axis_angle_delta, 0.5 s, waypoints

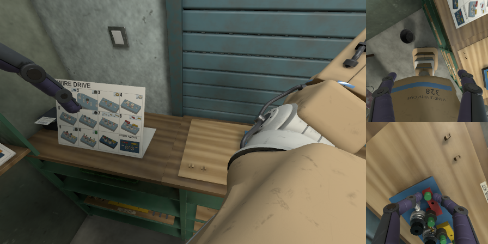R -98 -649 76, 0 0 -100, 18 98 0, 20, tips 0 -18 145, 0 19 146. L 280 -46 437, 0 0 -100, 0 -100 0, 126, tips 0 75 146, 0 -74 147. Base. Head -54 40. Camera 66 -73 543, 45 -62 -65, -81 -58 0

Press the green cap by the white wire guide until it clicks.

right position: 0.0 0.1 1.4; gripper: 1.5; thumb: 0.0 0.4 0.1; index: 0.0 -0.5 0.0
left position: 0.0 0.0 0.0
base: 0.0 0.0 0.0
head: 0.1 0.0
